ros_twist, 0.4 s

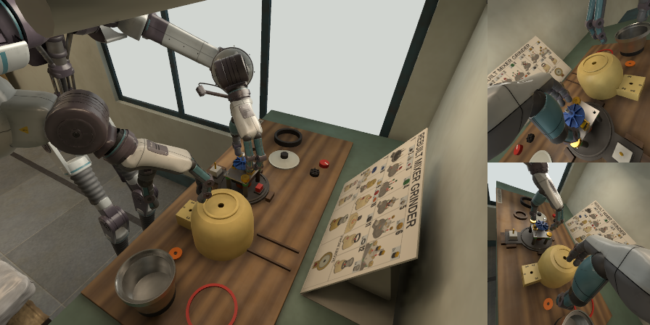R 677 -216 196, 0 0 -100, 70 72 -1, 83, tips 22 8 153, 34 112 155, 9 111 154. L 700 49 137, 0 -3 -100, -86 51 -2, 67, tips 21 -14 153, 33 -101 155, 9 -102 155. Base. Camera 1026 -508 629, -40 67 -62, 87 50 -2

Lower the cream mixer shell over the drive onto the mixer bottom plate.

right_twist: {linear: {x: -0.061, y: 0.098, z: -0.039}, angular: {x: 0.00, y: 0.00, z: 0.68}}
right_gripper: {position: 0.088}
right_thumb: {thumb_x: 0.002, thumb_y: 0.000, thumb_z: 0.000}
right_index: {index_x: 0.000, index_y: 0.000, index_z: 0.000}
right_middle: {middle_x: 0.000, middle_y: -0.002, middle_z: 0.000}
left_twist: {linear: {x: 0.024, y: 0.053, z: 0.128}, angular: {x: 0.02, y: -0.02, z: -0.04}}
left_gripper: {position: 0.067}
left_thumb: {thumb_x: 0.000, thumb_y: 0.000, thumb_z: 0.000}
left_index: {index_x: 0.000, index_y: 0.000, index_z: 0.000}
left_middle: {middle_x: 0.000, middle_y: 0.000, middle_z: 0.000}
cmd_vel: {linear: {x: 0.000, y: 0.000}, angular: {z: 0.000}}
